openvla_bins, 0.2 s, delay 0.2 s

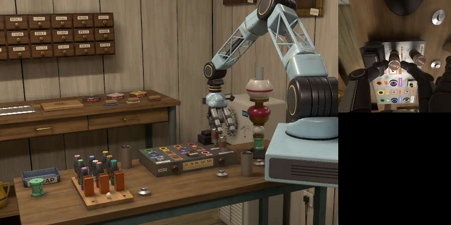R 222 74 2078, 2 98 20, 30 18 -94, 26, tips 0 -27 174, 30 126 155, 0 23 177, -30 126 156. Base. Camera 669, -3 -98 -21

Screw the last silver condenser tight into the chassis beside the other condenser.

127 131 128 126 128 126 19 128 128 128 128 128 128 128 128 128 128 128 128 128 128 128
